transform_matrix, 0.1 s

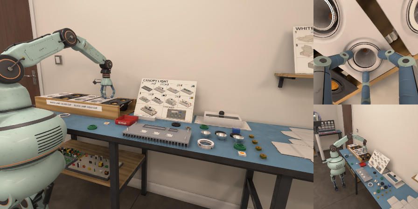R -99 -644 910, 0 0 -100, 28 -96 0, 59, tips 0 -38 146, 32 19 146, -32 19 146. Base. Camera -854 478 1150, 28 -93 -22, -96 -29 3
matrix: 0.959 0.283 0.001 -0.099 0.283 -0.959 0.004 -0.644 0.002 -0.003 -1.000 0.910; gripper: 0.059; thumb: 0.000 -0.038 0.146; index: 0.032 0.019 0.146; middle: -0.032 0.019 0.146
base: 0.000 0.000 0.000

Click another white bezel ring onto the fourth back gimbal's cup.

matrix: 0.959 0.283 0.002 -0.099 0.283 -0.959 0.004 -0.644 0.003 -0.004 -1.000 0.910; gripper: 0.064; thumb: 0.000 -0.040 0.146; index: 0.035 0.020 0.146; middle: -0.036 0.021 0.146
